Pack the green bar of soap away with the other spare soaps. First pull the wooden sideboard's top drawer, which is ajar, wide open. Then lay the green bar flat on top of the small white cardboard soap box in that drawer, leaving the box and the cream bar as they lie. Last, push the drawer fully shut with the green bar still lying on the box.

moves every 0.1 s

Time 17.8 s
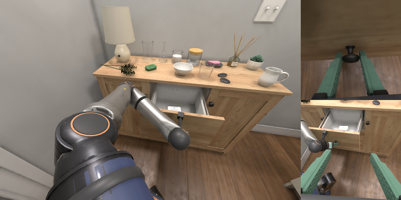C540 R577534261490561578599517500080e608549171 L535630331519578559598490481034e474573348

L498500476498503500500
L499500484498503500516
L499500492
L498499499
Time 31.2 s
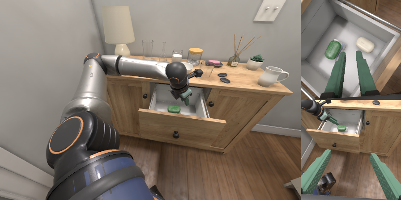C540 R577533261490561578599517500080e608549171 L545592351538585536550514415020e451544349

L502481461500482502500
L501488462501482502500
L500492462501481501500
L498500464502482499500
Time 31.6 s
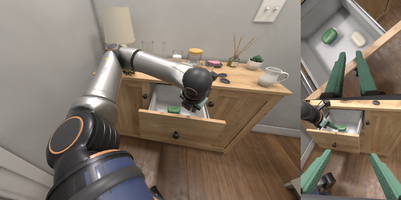C540 R577534261490561579599517500080e608549171 L545588334525585546571516432020e470536350

L497508467503482499500
L496519472503482498500e547494491
L495529480503483497500e541498489
L495537491503486497500e532503491
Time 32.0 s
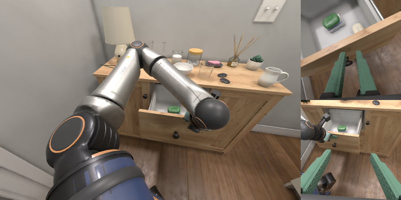C540 R577534261490561579599517500080e608549171 L543598323515582556587517453020e490533347

L497538501503489497500e522511495
L498531507502493498500
L500520508501497499500
L500508506
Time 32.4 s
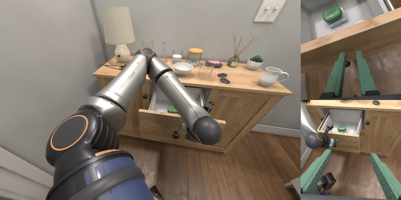C540 R577534261490561579599517500080e608549171 L542610326511580559591516461020e496538346

L500502502
hold
hold
L501500506
L502500513
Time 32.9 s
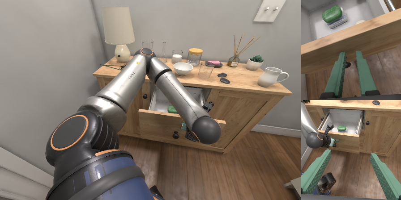C540 R577534261490561579599517500080e608549171 L542610327512580559591516461020e495539346

L503500517
L504500523
L506500533
L507500540501500500500
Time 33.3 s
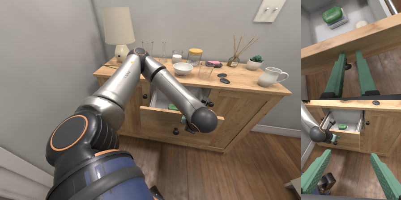C540 R577534261490561579599517500080e608549171 L544610335511580559591516461020e489539348

L507500546
L508500549
L508500550e482501503
L507500550e485499502
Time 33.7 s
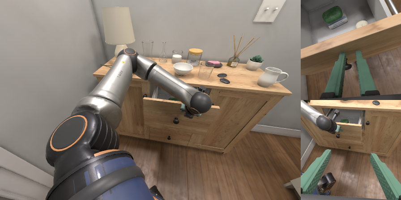C540 R577534261490561579599517500080e608549171 L548610354511580559591516461020e480540350

L507500550
L507500550
L507500550
L506500550
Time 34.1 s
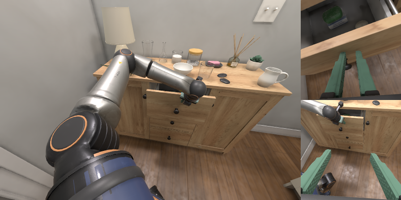C540 R577534261490561579599517500080e608549171 L552610373512580559591516461019e477541351

L505500548
L505500544501499500500
L503500537
L502500530
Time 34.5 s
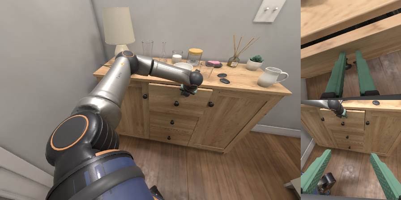C540 R577534261490561579599517500080e608549171 L555610390512580558591515461019e479542351

L500500523
L499500518
L498500512
hold
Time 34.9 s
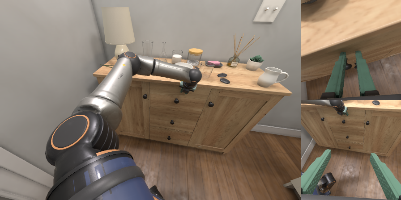C540 R577534261490561579599517500080e608549171 L556610396512580559591515461019e480543351

hold
L497500506
L497500508
L497500510
L498500511
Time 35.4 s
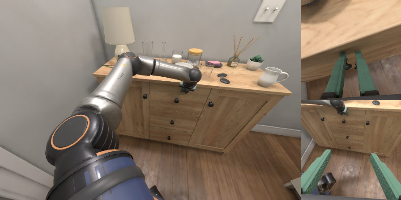C540 R577534261490561579599517500080e608549171 L556610397512580559591515461019e480543351

L498499511e502497499
L498499512
L498499515
L500501501500500500500
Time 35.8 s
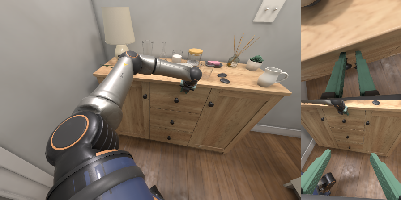C540 R577534261490561579599517500080e608549171 L556610397511581558591515461019e482542351

hold
hold
hold
hold
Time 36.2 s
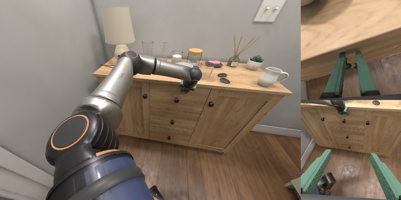C540 R577534261490561579599517500080e608549171 L556610397511581558591515461020e481542350

hold
L498497491501501500540
L496492480501500500540
L494488466500500500540
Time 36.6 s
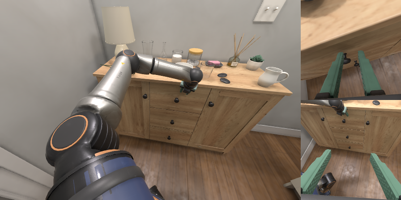C540 R577534261490561579599517500080e608549171 L555607391512580558591515461033e479541350

L493486457500500500540
L492487453500500500540
L492490454500500500533
L494494464
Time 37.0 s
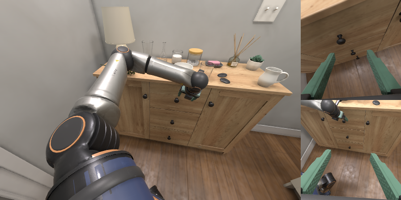C540 R577534261490561579599517500080e608549171 L551602371513580559591515461069e475538350

L496497476
L498500488
hold
hold
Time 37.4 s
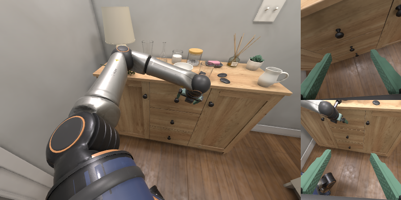C540 R577534261490561579599517500080e608549171 L551602367512580558591515461080e476538350

L500500500
hold
hold
hold
